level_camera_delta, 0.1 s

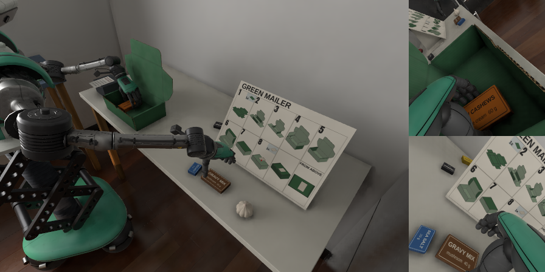R 42 591 513, 1 100 1, 68 -1 74, 82, tips 15 -2 124, 21 95 125, 4 95 125, -13 95 121, -28 97 106. L -385 655 996, 0 100 0, -73 0 69, 65, tips 15 -7 124, 21 -86 126, 4 -87 125, -13 -86 121, -27 -85 110. Base. Camera 1477, 1 66 75, 100 -1 0

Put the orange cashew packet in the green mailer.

R500500500500500500499t500500500i500500500m500500500r500500500l500500500 L500445500501500500499t500499500i500500500m500500500l499498499 B500500500
